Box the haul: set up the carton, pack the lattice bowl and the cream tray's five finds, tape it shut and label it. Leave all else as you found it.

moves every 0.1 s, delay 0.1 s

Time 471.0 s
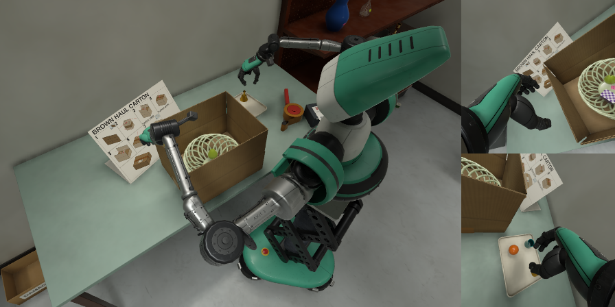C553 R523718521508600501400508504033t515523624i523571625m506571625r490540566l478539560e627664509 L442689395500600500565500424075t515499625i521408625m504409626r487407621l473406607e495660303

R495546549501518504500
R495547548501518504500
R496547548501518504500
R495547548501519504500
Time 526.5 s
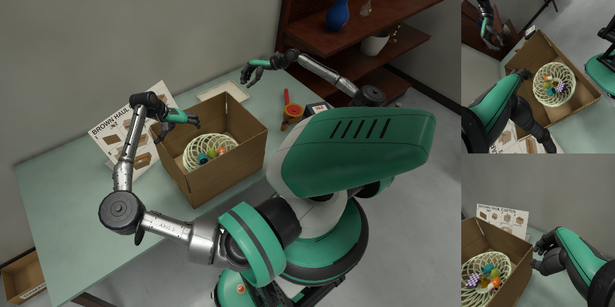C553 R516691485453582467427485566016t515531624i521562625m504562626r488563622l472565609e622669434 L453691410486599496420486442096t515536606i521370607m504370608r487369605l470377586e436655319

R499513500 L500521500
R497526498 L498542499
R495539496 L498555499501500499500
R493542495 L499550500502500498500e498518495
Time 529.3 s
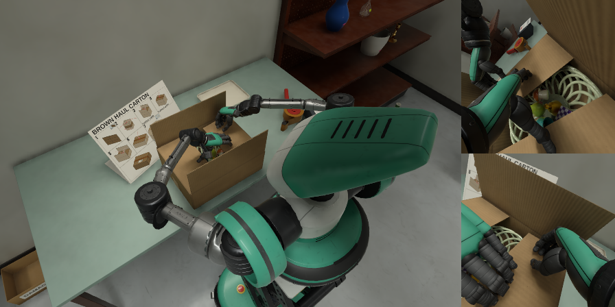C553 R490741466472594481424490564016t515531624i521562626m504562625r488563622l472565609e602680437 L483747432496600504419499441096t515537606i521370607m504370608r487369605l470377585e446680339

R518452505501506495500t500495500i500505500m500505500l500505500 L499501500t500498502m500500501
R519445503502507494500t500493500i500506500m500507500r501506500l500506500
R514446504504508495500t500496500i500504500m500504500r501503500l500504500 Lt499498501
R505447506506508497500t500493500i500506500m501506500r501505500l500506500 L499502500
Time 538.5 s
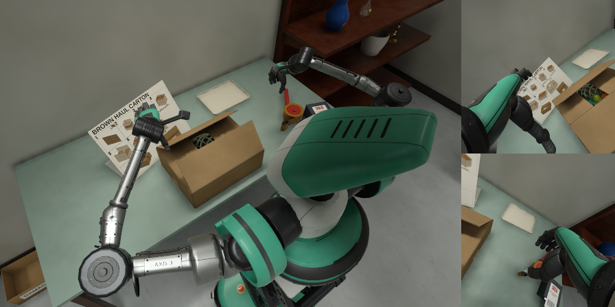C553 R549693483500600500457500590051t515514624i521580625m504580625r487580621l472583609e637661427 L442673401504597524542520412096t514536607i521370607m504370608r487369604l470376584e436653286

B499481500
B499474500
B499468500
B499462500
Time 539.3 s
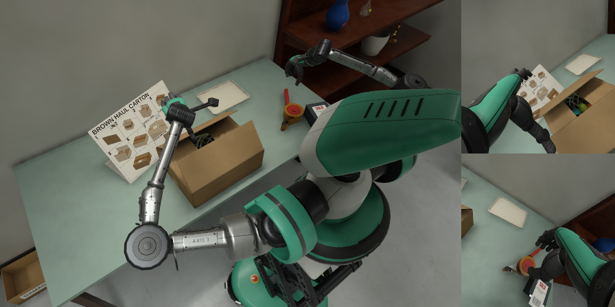C553 R570693497500600500457500590051t515514624i521580625m504580625r487580621l472583609e656661440 L463673415504597524542520412096t514536607i521370607m504370608r487369604l470376584e456653299

B499440500
B498438499
B498436499
B499436500
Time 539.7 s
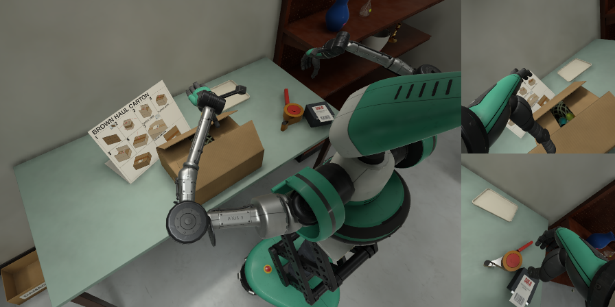C553 R591693511500600500457500590051t515514624i521580625m504580625r487580621l472583609e676661453 L484673429504597524542520412096t514536607i521370607m504370608r487369604l470376584e475653312

B499436500
B498437500
B498438500
B499440500
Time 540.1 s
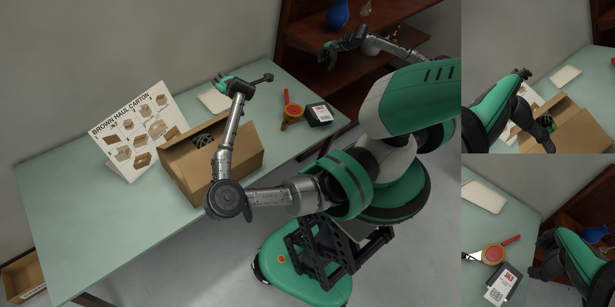C553 R612693525500600500457500590051t515514624i521580625m504580625r487580621l472583609e697661467 L505673443504597524542520412096t514536607i521370607m504370608r487369604l470376584e496653326

B499443500
B499446500
B499450500
B499455499
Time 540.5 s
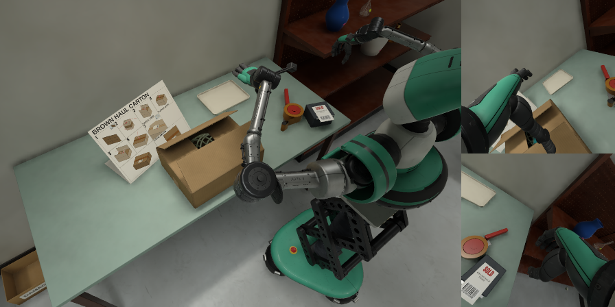C553 R631693538500600500457500590051t515514624i521580625m504580625r487580621l472583609e716661480 L523673456504597524542520412096t514536607i521370607m504370608r487369604l470376584e515653339

B499461500
B499467500
B499473500
B499479499
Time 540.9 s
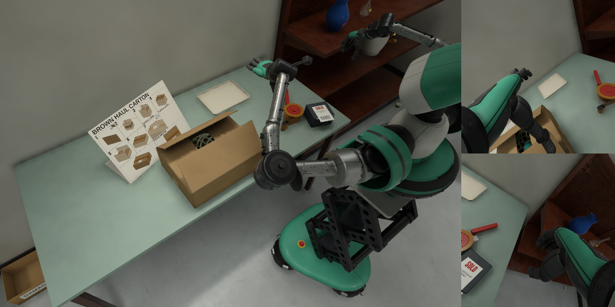C553 R643693547500600500457500590051t515514624i521580625m504580625r487580621l472583609e730661489 L536673465504597524542520412096t514536607i521370607m504370608r487369604l470376584e528653348

B500486500
B500493500
hold
hold
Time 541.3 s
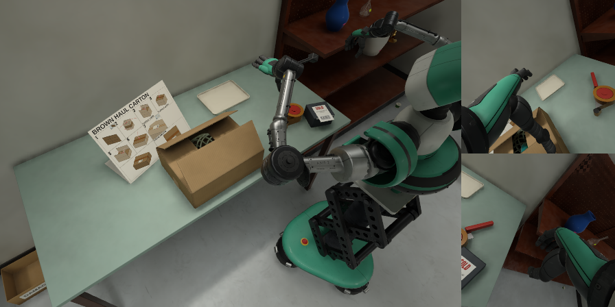C553 R648693549500600500457500590051t515514624i521580625m504580625r487580621l472583609e735661493 L540673468504597524542520412096t514536607i521370607m504370608r487369604l470376584e534653352

hold
hold
hold
hold
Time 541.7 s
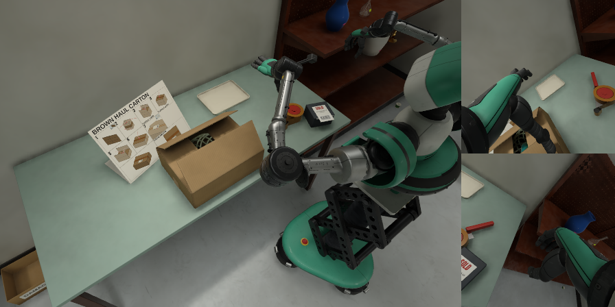C553 R647693549500600500457500590051t515514624i521580625m504580625r487580621l472583609e735661493 L540673467504597524542520412096t514536607i521370607m504370608r487369604l470376584e534653352

hold
hold
R500500499 L500501499
R500506500e499511501 L500506500e498512503
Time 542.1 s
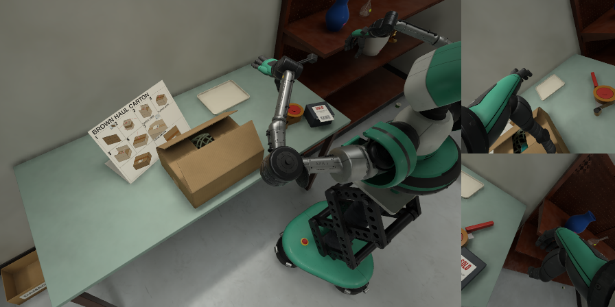C553 R647693549500600500457500590051t515514624i521580625m504580625r487580621l472583609e735661493 L540673467504597524542520412096t514536607i521370607m504370608r487369604l470376584e534653352

R500514501e498523502 L500513501e496526506
R500523501e497534504 L499522501e495537507
R499527501e498536504 L499527502e495540506
R500531501e498538504 L499531501499500500500e495542506
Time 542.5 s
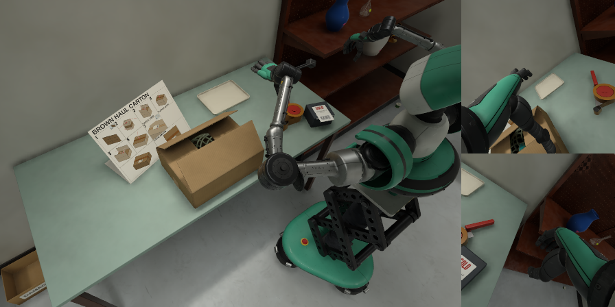C553 R647701549500600500457500590051t515514624i521580625m504580625r487580621l472583609e734672494 L540681467504597524542520412096t514536607i521370607m504370608r487369604l470376584e532665354

R500528500499500500500e498536504 L500528500e496539506
R500525500e498533504 L500525500e496536505
R500523500e498531504 L500523500e496534505
R501524500e499532503 L500524500e496535505
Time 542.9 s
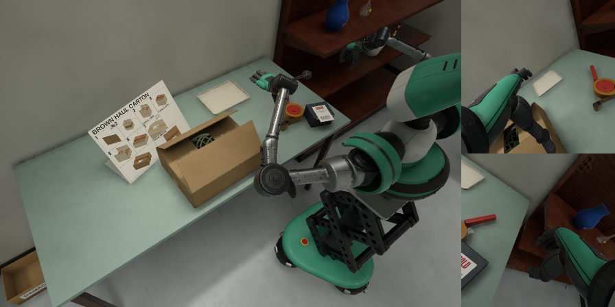C553 R647711549500600499457501590051t515514624i521580625m504580625r487580621l472583609e734682495 L540691467504597523542520411096t514536607i521370607m504370608r487369604l470376584e531677356

R500522500e499530503 L500522499e496534505
R500521499e499530503 L501522499e496534505
R501518499e498530504 L501518499e496533507
R501513499501500500500e497529504 L501512499e495532510
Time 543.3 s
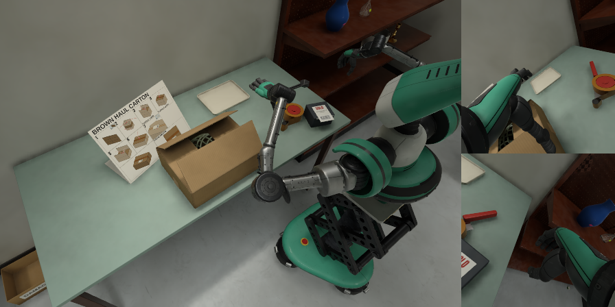C553 R647720549500600499457501590051t515514624i521580625m504580625r487580621l472583609e733695496 L540700467504597523542520411096t514536607i521370607m504370608r487369604l470376584e529690358

R501504499e497519503 L501503499501500500500e497522508
R500499499 Le499511504
hold
hold
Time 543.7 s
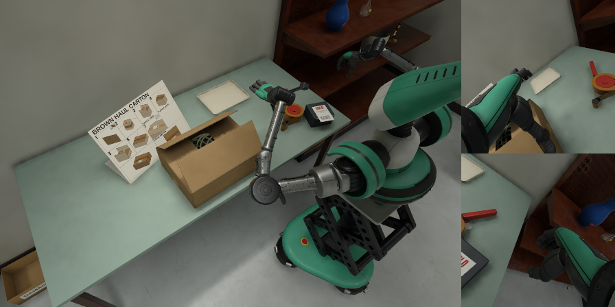C553 R647721549500600500457500590051t515514624i521580625m504580625r487580621l472583609e733703497 L540702467504597525542521412096t514536607i521370607m504370608r487369604l470376584e528700360

hold
hold
R481507498500485500500
R462512495500471500500
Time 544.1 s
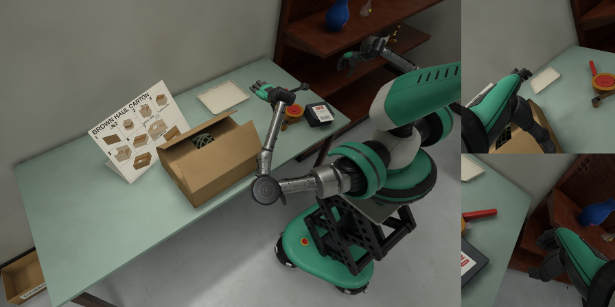C553 R647722549500600500456500590051t515514624i521580625m504580625r487580621l472583609e733703497 L540702467504597524542520412096t514536607i521370607m504370608r487369604l470376584e528700360

R450516492500462499500
R449516493500462500500
R449517493500462500500
R451519493500463500500
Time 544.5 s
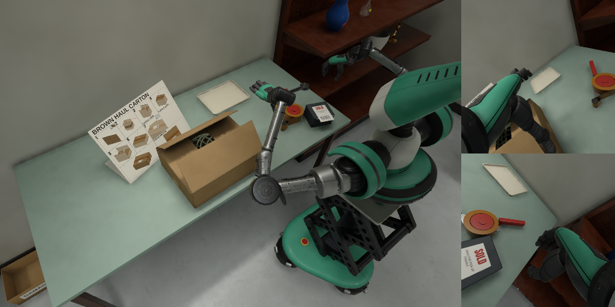C553 R628728546501600499418501557051t515514624i521580625m504580625r487580621l472583609e723709502 L540702467504597524542520412096t514536607i521370607m504370608r487369604l470376584e528700360

R451521492501465501500
R452525492501467501500
R453530493500469500500
R454533493500470500500
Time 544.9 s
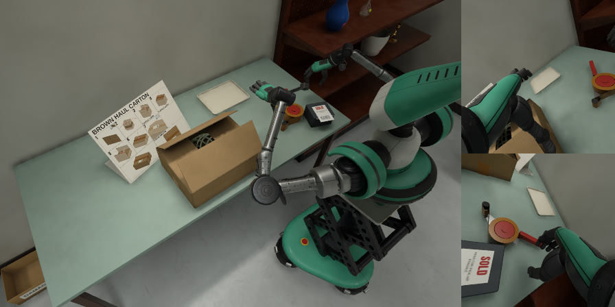C553 R609737543501600500401501513051t515514624i521580625m504580625r487580621l472583609e705715507 L540702467504597524542520412096t514536607i521370607m504370608r487369604l470376584e528700360

R454534493500471501500
R454535493501472501500
R454535494501472501500
R457533494501474500500
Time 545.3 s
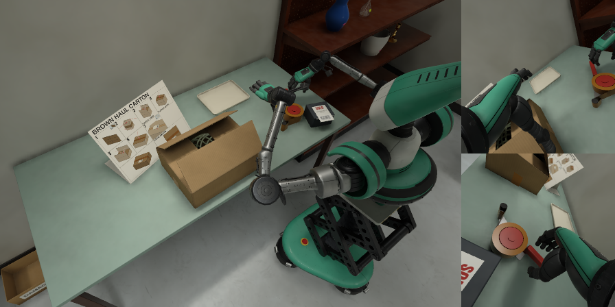C553 R590751540500600499404500473051t515514624i521580625m504580625r487580621l472583609e684719507 L540702467504597524542520412096t514536607i521370607m504370608r487369604l470376584e528700360

R472522495501483500500
R489509498501493500500
hold
hold
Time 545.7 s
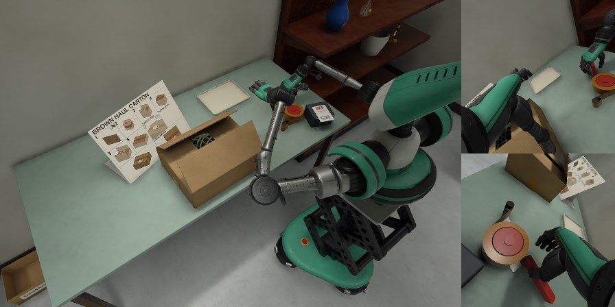C553 R580758538501600499411500454051t515514624i521580625m504580625r487580621l472583609e666717504 L540702467504597524542520412096t514536607i521370607m504370608r487369604l470376584e528700361

hold
hold
hold
hold
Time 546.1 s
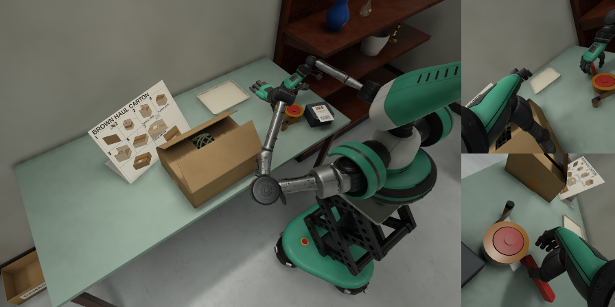C553 R581758539501600500411500454051t515514624i521580625m504580625r487580621l472583609e667717504 L540702467504597524542520412096t514536607i521370607m504370608r487369604l470376584e528700360

hold
R500514500t500501500r500499500l500499500
R499529500t500502500i500498500m500498500l500498500
R499539500t501505500m500499500
R500535501t500501500m500499500r500499500
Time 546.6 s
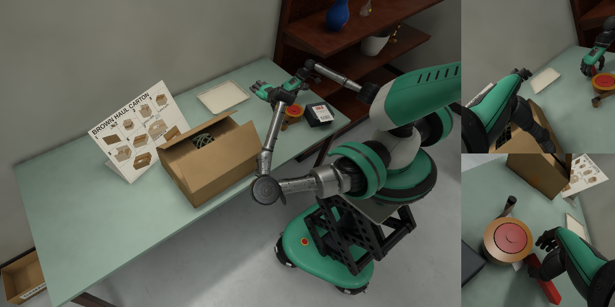C553 R581767539501600500411500454048t515516624i521579625m504579625r487580621l472581609e666720502 L540702467504597524542520412096t514536607i521370607m504370608r487369604l470376584e528700360

R500523500
hold
hold
Rt500502500i500498500m500497500r500497500l500498500
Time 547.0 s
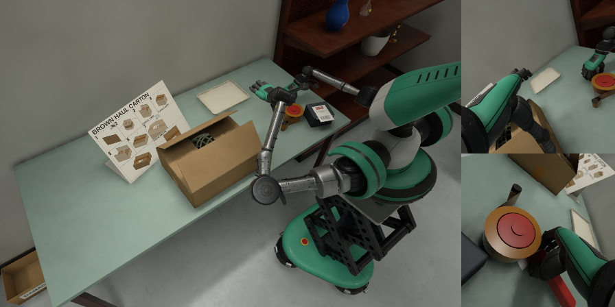C553 R581773539501600500411500454048t515516624i521578625m504579625r487579621l472581609e665722501 L540702467504597524542520412096t514536607i521370607m504370608r487369604l470376584e528700360

Rt500504500i500495500m500495500r500495500l500496500
Rt500504500r500495500l500496500
Rt500504500i500496500m500495500r500495500l500496500
Rt500503500i500496500m500495500r500495500l500496500
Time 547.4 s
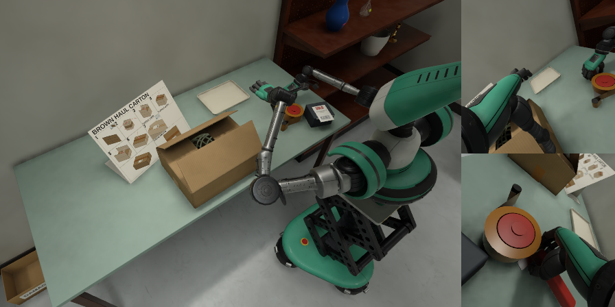C553 R581773539501600500411500454039t515520624i521573625m504573625r487573621l472576609e665722501 L540702467504597524542520412096t514536607i521370607m504370608r487369604l470376584e528700360

Rt500503500i500496500m500495500r500495500l500495500
Rt500503500i500496500m500495500r500495500l500495500
Rt500503500i500496500m500495500r500495500l500495500
Rt500504500i500496500m500495500r500495500l500495500
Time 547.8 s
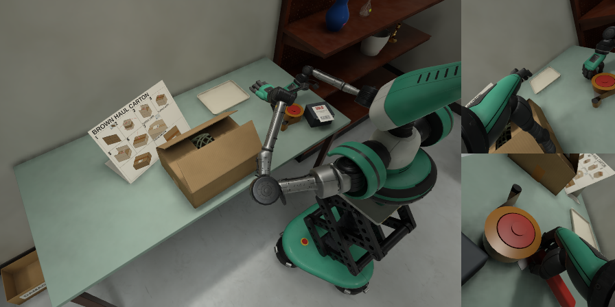C553 R581773539501600500411500454031t515523624i521569625m504568625r487568621l472571609e665722501 L540702467504597524542520412096t514536607i521370607m504370608r487369604l470376584e528700360

Ri500496500m500495500r500495500l500495500
Rt500504500i500496500m500495500r500495500l500495500
Rt500504500i500501500m500495500r500495500l500494500
Rt500499500i500501500m500495500r500495500l500494500
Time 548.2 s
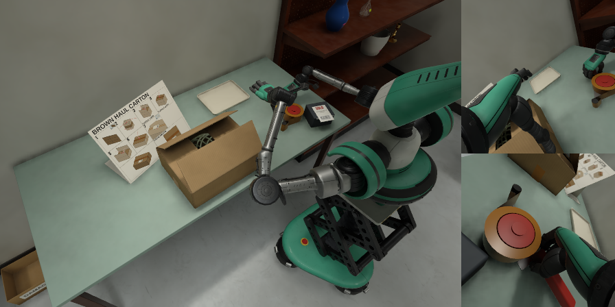C553 R581773539500600500411500454023t515526624i521565625m504561625r487561621l472564609e665722501 L540702467504597524542520412096t514536607i521370607m504370608r487369604l470376584e528700360

Rm500495500r500495500l500494500
Rt500509498i500495499m500499499r500499500l500498500
Rt501522494i499489497m500497497
Rt501521495m500497498r500501500
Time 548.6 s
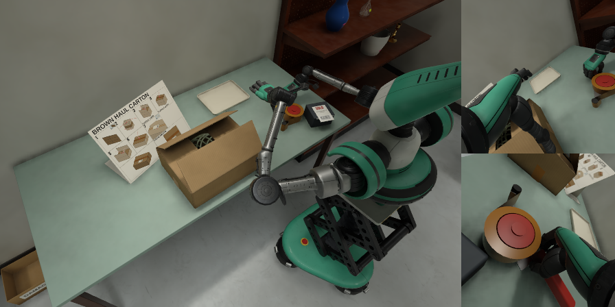C553 R581773539501600500411500454019t515528624i521565625m504560625r487557621l472559609e665722501 L540702467504597524542520412096t514536607i521370607m504370608r487369604l470376584e528700360

Rt501520494i499490497m500494497
Rt502521492i500488496m501491496
Rt502522492i500487496
Rt502523492i499486496m501489496r500498500l500499500
hold
Rt502524491m501488495l501498500
R500497499502500500500m501488495r500499500
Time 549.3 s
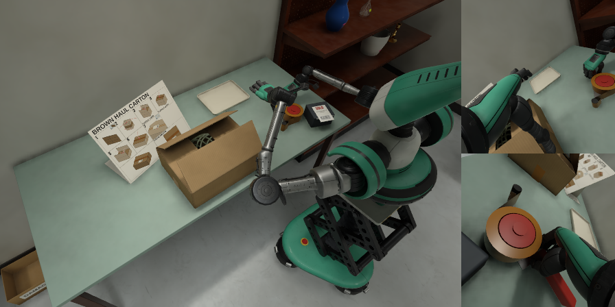C553 R581773539500600500411500454015t516531624i521562625m503560626r487556622l472558609e665722501 L540702467504597524542520412096t514536607i521370607m504370608r487369604l470376584e528700360

R499485495510500500500e519501507
R499471490519500499500e531499511
R500462483524500499500t502528489i499486495m501487495
R500460479526500499500t502532486i499485494m501487494
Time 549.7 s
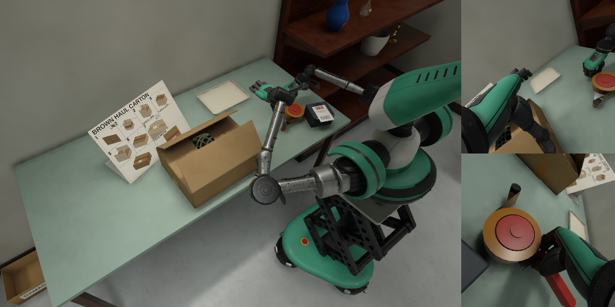C553 R580764536501598521411511455015t516531624i521561625m503560625r487555622l473557609e675722505 L540702467504597524542520412096t514536607i521370607m504370608r487370604l470376584e528700361

R499461475527500499500t502535484i499483494m501486494
R498463472528500498500m502485493
R498467469527500498500t502535484i498483494m502483493r500498500l500499500
R498470466527500498500i498483493m502483492
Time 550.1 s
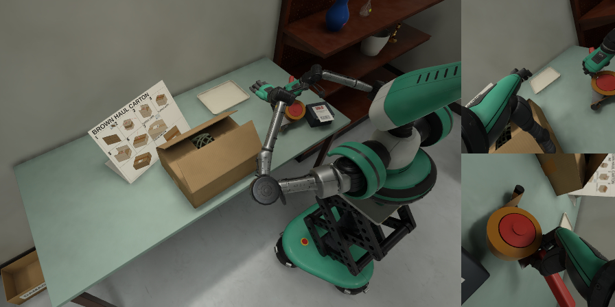C553 R580751529502585552411526461013t517532624i522560625m503560626r487555622l473557609e680719507 L540702467504597524542520412096t514536607i521370607m504370608r487369604l470376584e528700361

R498474464527500498500
R499476464527500498500
R506470475524498498500t499533484m503483492
R516460491520496498500
